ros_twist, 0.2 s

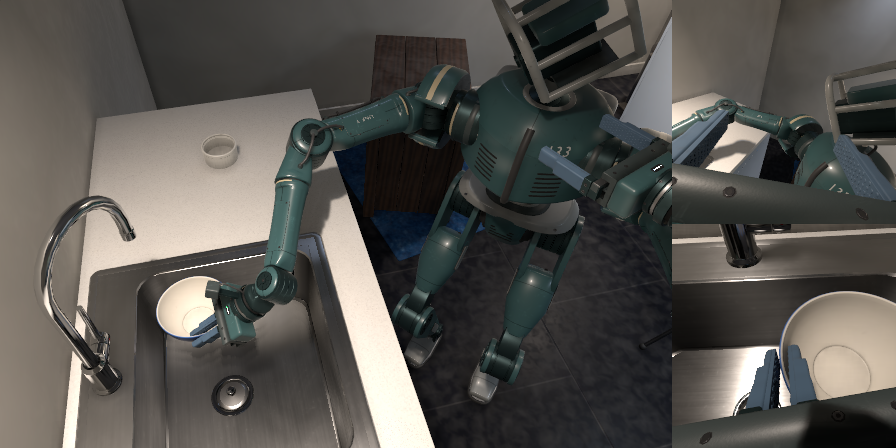R 704 -396 912, 56 -57 -61, -62 -77 15, 11. L 342 91 1368, -44 -90 -7, -90 44 3, 110. Camera 986 100 1835, -55 -35 -76, -53 85 0

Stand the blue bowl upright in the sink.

right_twist: {linear: {x: 0.016, y: 0.027, z: -0.225}, angular: {x: 0.01, y: 0.02, z: 0.00}}
right_gripper: {position: 0.000}
left_twist: {linear: {x: 0.000, y: 0.000, z: 0.000}, angular: {x: 0.00, y: 0.00, z: 0.00}}
left_gripper: {position: 0.110}
